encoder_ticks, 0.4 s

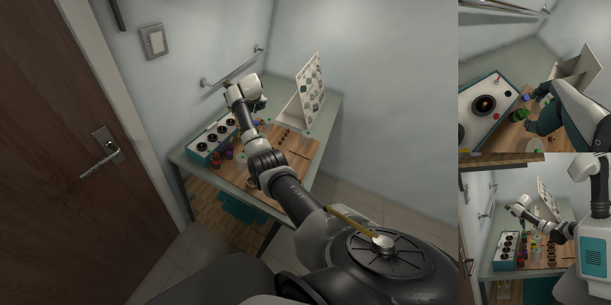R joints 54 17 55 -15 -78 42, 646 -469 133, 2 -3 -100, 60 -80 4, 47, tips 15 16 124, 23 78 125, 6 78 126, -10 40 66, -21 39 60. Torso joints 324. Base. Head -28 45. Camera 89 -42 623, 59 -33 -74, -47 -88 2
2665,2238,2675,1873,1163,2526,47,15,16,124,23,78,125,6,78,126,-10,40,66,-21,39,60,324,0,0,2048,1730,2561

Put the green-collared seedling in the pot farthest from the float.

2641,2232,2637,1866,1220,2552,47,15,16,124,23,78,125,6,77,125,-10,40,66,-21,39,59,324,0,0,2048,1730,2561
